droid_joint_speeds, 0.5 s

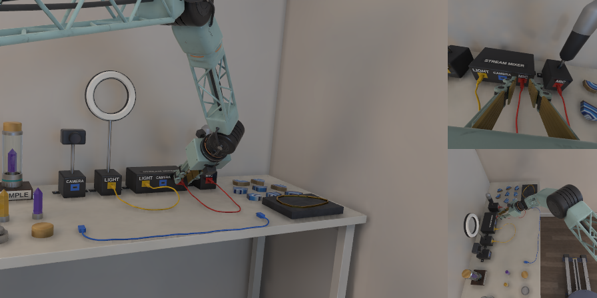R joints -37 73 67 92 40 50, 806 858 65, 1 82 -58, 100 -1 1, 37. Torso joints 225. Base. Camera 122 -573 447, 50 85 -17, 87 -49 8

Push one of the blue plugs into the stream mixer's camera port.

[0.19, -0.15, 0.28, 0.04, 0.12, -0.20, 0.79, 0.000, 0.000, 0.000, 0.000]
